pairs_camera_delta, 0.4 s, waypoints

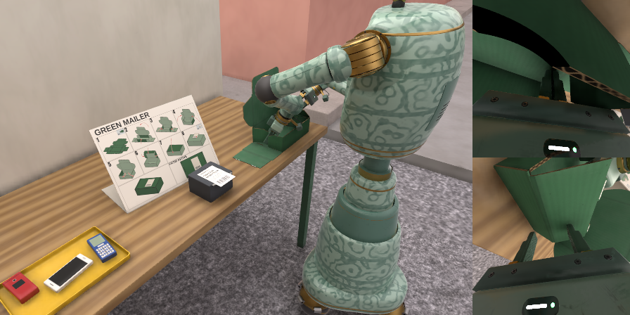R 276 -233 1642, -73 67 15, -43 -29 -86, 60. L 137 -75 1535, -45 69 57, -30 49 -82, 2. Base. Camera 764, -2 -85 -53

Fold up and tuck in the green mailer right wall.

R: position x=-13 y=+6 z=-11 rotation rx=+4.2 ry=+1.8 rz=+1.0 grip=+1 | L: position x=-2 y=+10 z=+8 rotation rx=+0.9 ry=+0.9 rz=+0.0 grip=-2 | base forward=+0 left=+0 turn_left=+0.0
